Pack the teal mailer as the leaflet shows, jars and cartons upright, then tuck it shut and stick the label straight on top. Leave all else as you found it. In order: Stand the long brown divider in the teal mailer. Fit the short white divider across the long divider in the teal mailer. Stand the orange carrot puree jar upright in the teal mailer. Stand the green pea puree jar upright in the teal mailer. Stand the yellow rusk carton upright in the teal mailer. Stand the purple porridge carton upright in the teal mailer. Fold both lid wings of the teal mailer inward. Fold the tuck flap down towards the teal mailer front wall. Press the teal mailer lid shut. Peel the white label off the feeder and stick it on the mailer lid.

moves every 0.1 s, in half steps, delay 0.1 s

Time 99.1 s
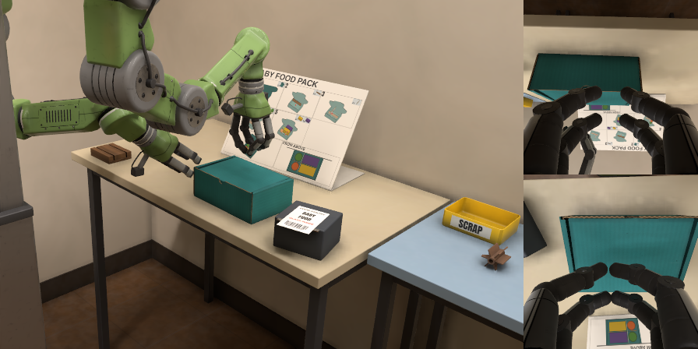C522 R506617584504600504426500568013t519484644i518512643m482513643r482487643e472571518 L465627568552564557427500568020t518518647i518482647m482482647r482518647e358592548

R551488584495500504500m500507502r500493502
R540478554498500503500
R528464523500500503500
R513472502
hold
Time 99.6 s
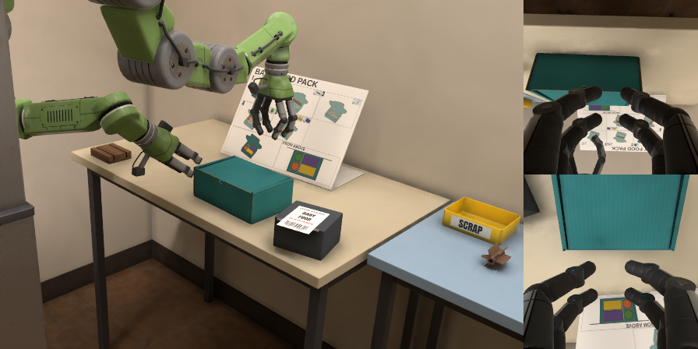C522 R518611600500600500426500568033t519476646i518524647m482524647r482476646e481559532 L465627568552564556427500568020t518518647i518482647m482482647r482519647e357592548

hold
hold
hold
hold
R500500500
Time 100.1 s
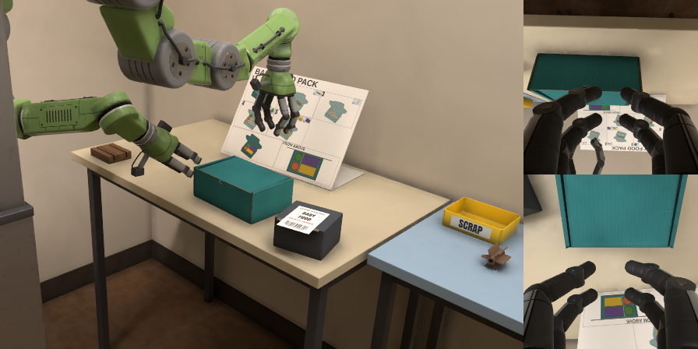C522 R518611599500600500426500568033t519476646i518524647m482524647r482476646e481559532 L465627568552564556427500568020t518518647i518482647m482482647r482519647e357592548

hold
hold
hold
B500499500
B502492499
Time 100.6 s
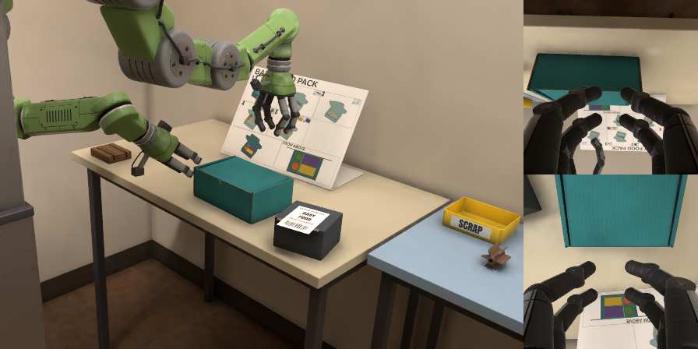C522 R518611599500600500426500568033t519476646i518524647m482524647r482476646e481559532 L465627568552564556427500568020t518518647i518482647m482482647r482519647e358592548

B506478498
R504500495500500500500 B510463497
B512453497
B512450496
B512452496
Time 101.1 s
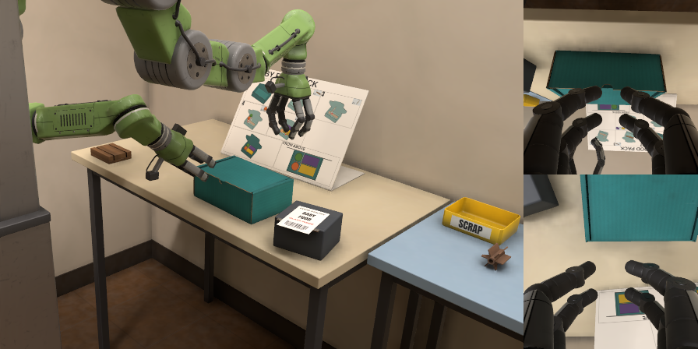C522 R534611590500600500427500568033t519476646i518524647m482524647r482476646e499559521 L481627559553564556427500569020t518518647i518482647m482482647r482519647e376593539

B510461497
B507475499
hold
R484494509
hold
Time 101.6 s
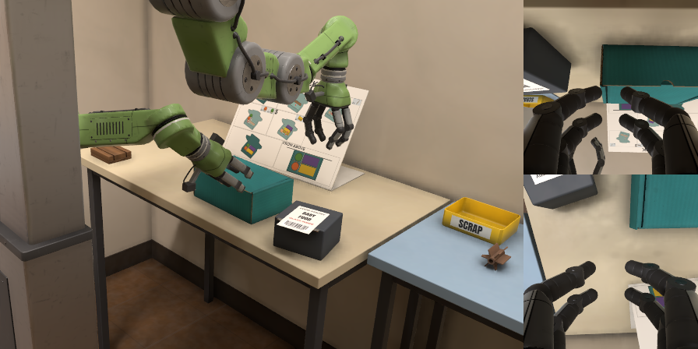C522 R548611582500600500428499569033t519476646i518524647m482524647r482476646e509559516 L495627551553564556428499569020t518518647i518482647m482482647r482518647e385592533

hold
hold
hold
hold
hold
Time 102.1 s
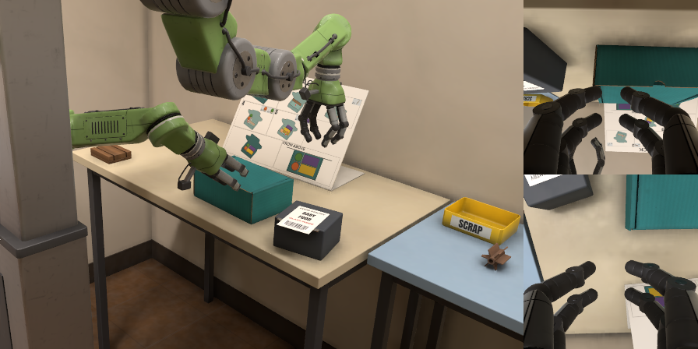C522 R548611582500600500428500569033t519476646i518524647m482524647r482476646e510558516 L494627551553564556428499569020t518518647i518482647m482482647r482518647e386592533

hold
hold
L516494487507504505500t500503500i500497500m500497500r500502500
L542490471513510509500t500506500i500494500m500494500r500505500
L564486457522516518500
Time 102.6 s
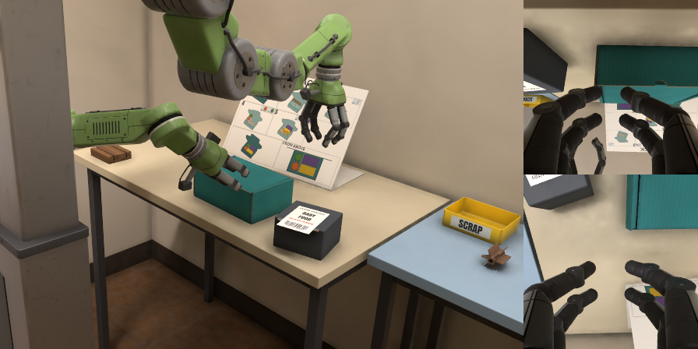C522 R547611583500600500428500569033t519476646i518524647m482524647r482476646e510558516 L496627550553563557429496571023t518520647i518481647m482481647r482519647e391593533

L574486450530520523500r500504500
L579484443537526531500
L577482439541530536500
L570482434543530540500
L564484430545530541500
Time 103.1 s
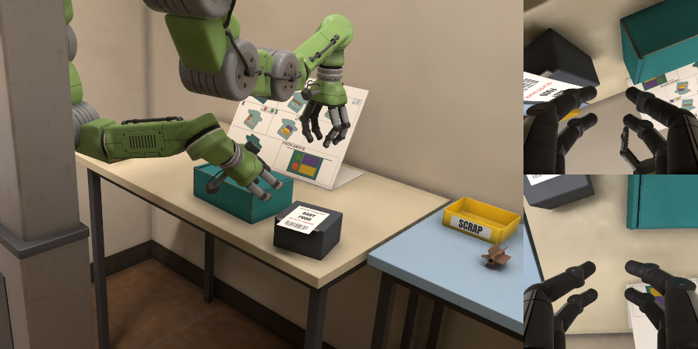C522 R548611582500600500428500569033t519476646i518524647m482524647r482476646e510559516 L517623536550557565453455576032t518524647i518476647m482476647r482524647e417594524

L549490420543528543500
L532500413542528544500
L512522416541526543500
L495544423536522542500
L484562442532518537500
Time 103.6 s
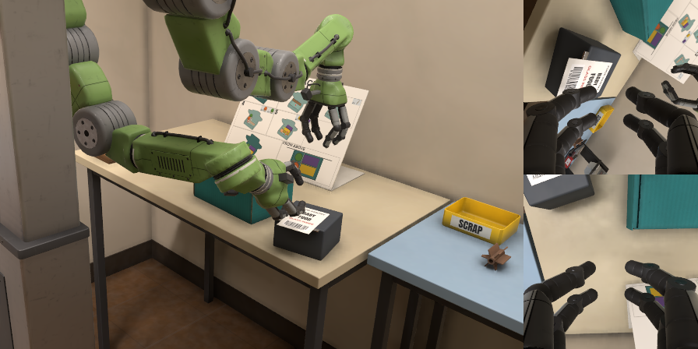C522 R548611582500600500428500569033t519476646i518524647m482524647r482476646e510559516 L526623516547549574492419559032t518524647i518476647m482476647r482524647e432589512

L480570466525516530500
L485562487518512523500
L494544501510506514500
L498522503503504507500
hold
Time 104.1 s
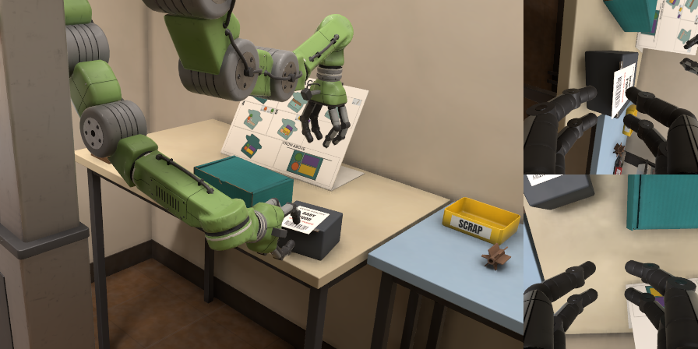C522 R548611582500600500428500569033t519476646i518524647m482524647r482476646e510558516 L523639508544543579520410538032t518524647i518476647m482476647r482524647e439586504

L497500500
hold
R500494497t500502500i500497500m500497500r500502500 L499500502t500496500i500503500m500504500r500497500
R508478486t500501500i500497499m500497499 L505500511t500494500i500506500m500506500r500495500
R516460474t500505499i500492498m500492498r500508498 L512502521t500494500m500506500r500495500
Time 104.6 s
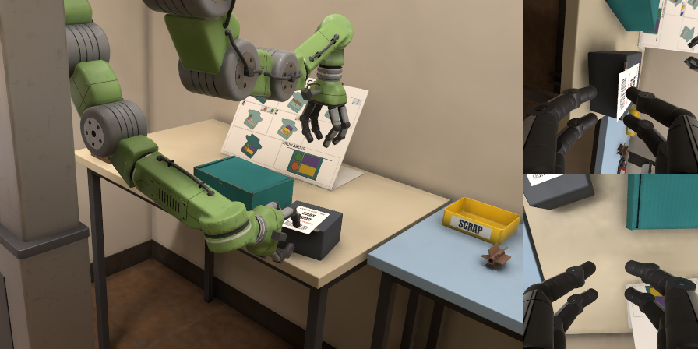C522 R548610582500600500428500569031t519477646i518523647m482523647r482476646e510558515 L524640509544544578521410538029t518522647i518477647m482477647r482523647e439586504

R521452473t500503500i500497500m500497500r500503500 L515502528500498500500t500494500i500506500m500506500r500495500
R520456478t500503499i500495499m500495499r500505499 L515500530t500494500i500506500m500506500r500495500
R512474486t500500501i500501501m500501501r500499501 L512498525500500500500t500494500i500506500m500506500r500495500
Rt500502500i500497499m500497499r500503499 L506498516t500494500i500506500m500507500r500495500
R497498500t500506499i500492498m500492498r500508498 L501498508t500494500i500506500m500507500r500495500
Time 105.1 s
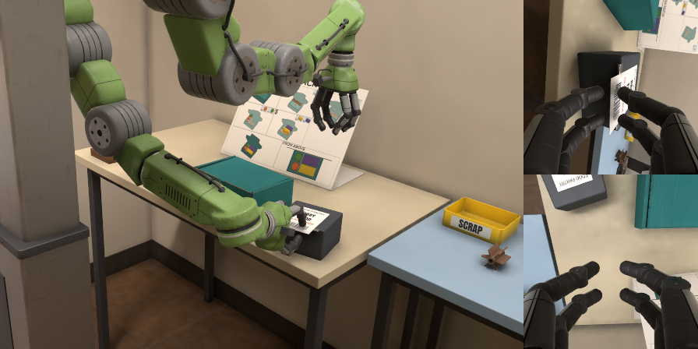C522 R553601576500600500428500569022t519480646i518518646m482518646r482481646e512555513 L528640516544544579521410538011t518513647i518486647m482486647r482515647e440586507

Rt500500501i500502501m500502501r500499501 Lt500494500i500506500m500507500r500495500
Lt500494500i500506500m500507500r500494500
Rt500496501 Lt500500499i500506499m500505499r500494499
Lr500494500
R498498499i500501500m500501500r500499500 L498500499t500495498i500504498m500506497r500497498
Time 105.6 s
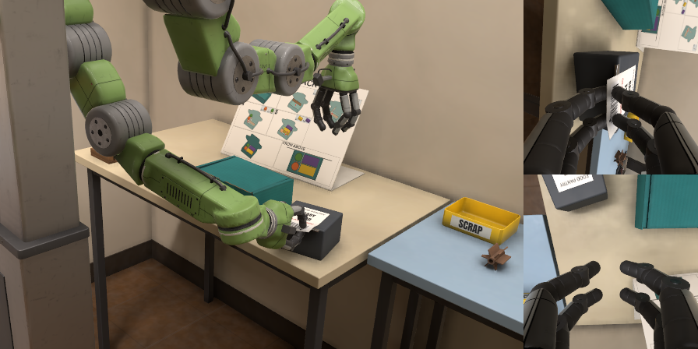C522 R553601577500600500428500569023t519481647i518519647m482519647r482481647e512555513 L528640516544544579521410538000t518508648i518492647m482493648r482509647e440586507

Lt500489496i500509496m500511495r500491496
L498496499t500485494i500514492m500517491r500485492
L497482498t500485494i500516492m500519491r500484492
L497466498
L495446494
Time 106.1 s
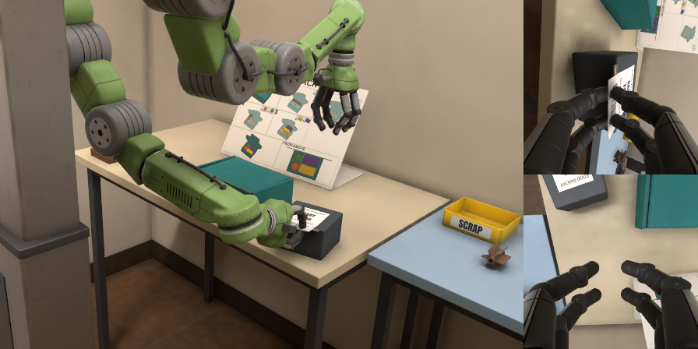C522 R553601577500600500428500569024t519480647i518520647m482520647r482480647e512555513 L528638517544544579521410538000t518506647i518495646m482496647r482507646e439587507

L492426494m500516492
L483416507499502502500
L470416523498506503500
L455426539496508502500
L445438547496510502500
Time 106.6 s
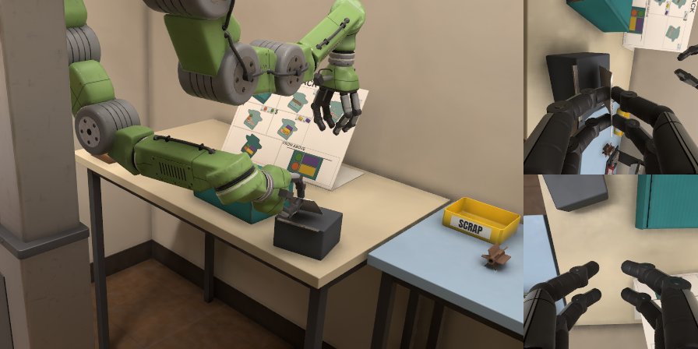C522 R553601576500600500428500569024t519480647i518520647m482520647r482480647e512555513 L524618519546546576524411539000t518506647i518494646m482496647r482508646e428589515

L446454545498510503500
L456470535498508503500
L475486519
L491496506
hold
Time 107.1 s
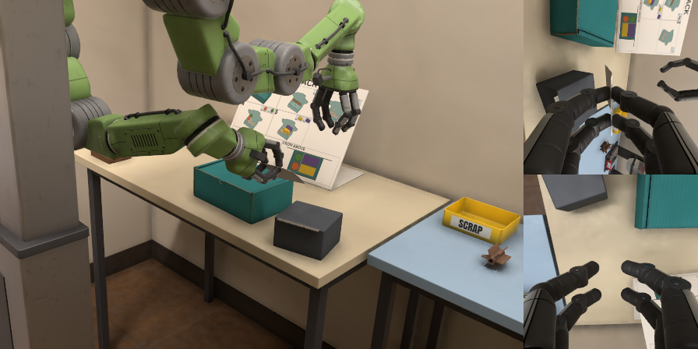C522 R552601577500600500428500569024t519480647i518520647m482520647r482480647e512555513 L513609528550550571529413541000t518506647i518494646m482496647r482508646e417590522

hold
hold
hold
hold
R497496498
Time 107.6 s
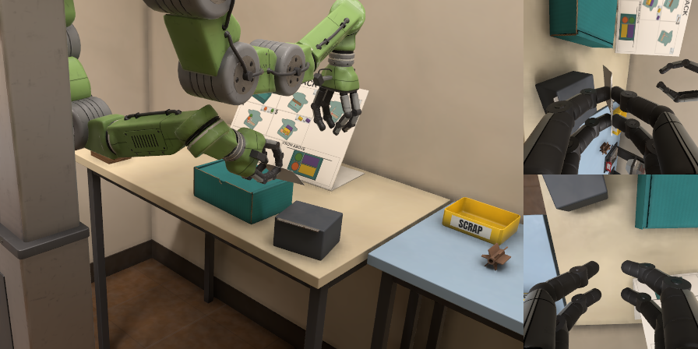C522 R553601577500600500428500569024t519480647i518520647m482520647r482480647e512555513 L514610528550550571529413540000t518506647i518494646m482496647r482508646e418590522

hold
hold
hold
B503502500
B512509500
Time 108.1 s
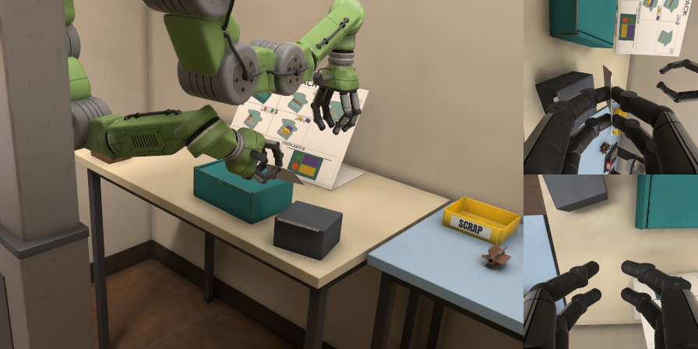C522 R553600577500600500428500569024t519480647i518520647m482520647r482480647e512555513 L514609528550549571529413540000t518506647i518494646m482496647r482508646e418590522

B524519500
B534529500
B541535500
B543536500
B541534500
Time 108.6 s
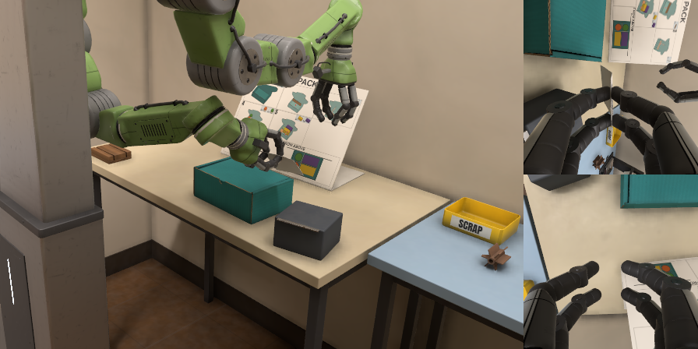C522 R554600597500600500428500569024t519480647i518520647m482520647r482480647e513555531 L515610548550549571529413540000t518506647i518494646m482496647r482508646e418590540

B535529500
B524520500
R497492483 B511509500
hold
hold
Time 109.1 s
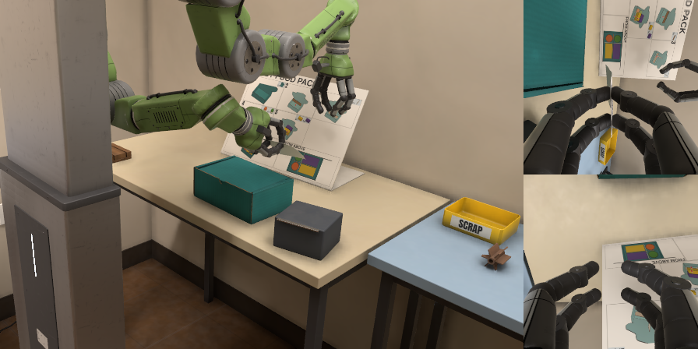C522 R555601615500600500428500569024t519480647i518520647m482520647r482480647e514555550 L516610566550550571529413540000t518506647i518494646m482496647r482508646e420590560

hold
hold
hold
hold
hold
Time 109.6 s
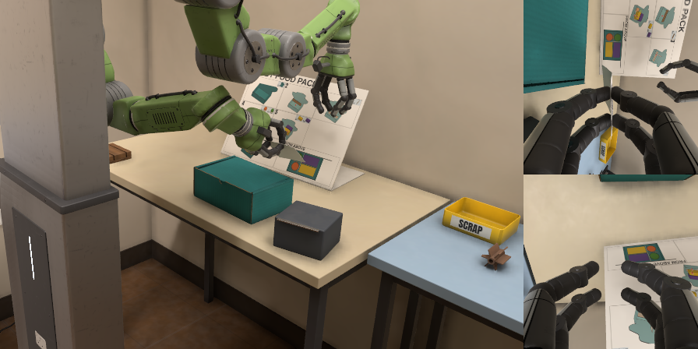C522 R556601615500600500428500569024t519480647i518520647m482520647r482480647e515555551 L517610566550550571529413540000t518506647i518494646m482496647r482508646e420590560

hold
hold
R503498482500486500500 L479500512500502500500
R508502471500470500500 L460504533499506502500
R508514464500454500500 L441508549495510504500
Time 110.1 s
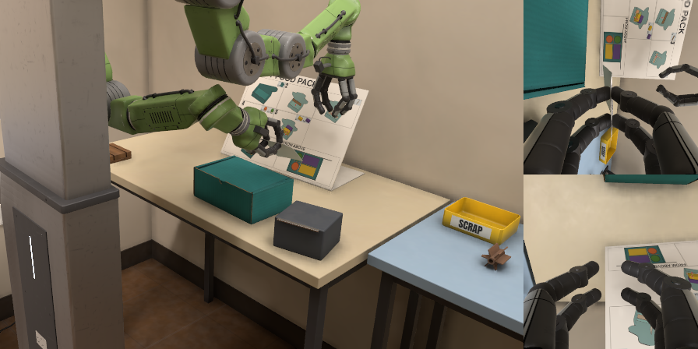C522 R557601611500600500421500561024t519480647i518520647m482520647r482480647e515555549 L513610569551550570530414540000t518506647i518494646m482496647r482508646e415591563

R506524460500440500500 L428510557495514504500
R503530461500432500500 L424514557495516504500
R499532463501430498500 L428516547496514502500
R497532466501428498500 L447516524496508502500
R497532469498428499500 L466516503499504502500
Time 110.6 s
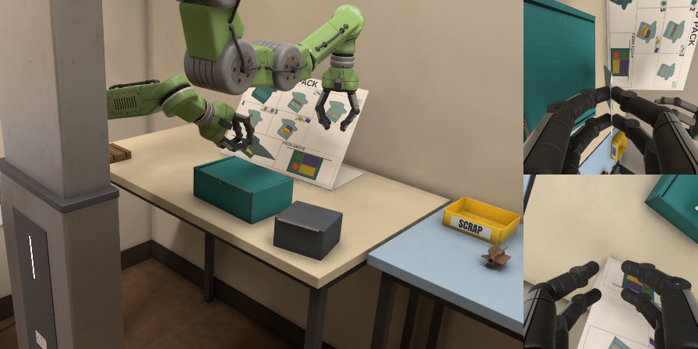C522 R557609602500600501400500504024t519480647i518520647m482520647r482480647e512561540 L495614581557555560538417540000t518506647i518494646m482496647r482508646e391589576

R496530471498428499500 L486510495500502500500
R492528473500428500500 L497504498
R486526475500428500500
R481522475500428500500
R476518476500428500500
